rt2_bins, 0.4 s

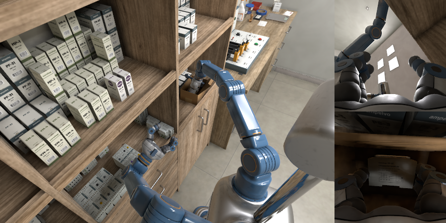R 437 -684 37, 26 0 -97, -18 -98 -5, 82, tips 0 -51 116, 15 54 118, -16 54 118. L 433 -133 258, -40 -84 37, 76 -7 65, 70, tips 0 47 116, 15 -46 118, -15 -46 118. Camera 231 316 948, 25 -62 -74, -94 -33 -5

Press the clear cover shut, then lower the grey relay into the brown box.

0 128 128 126 128 128 128 63 128 109 130 128 145 128 128 144 128 128 128 128 128 128 128 99 128 128 128 128 128 128 128 128 128
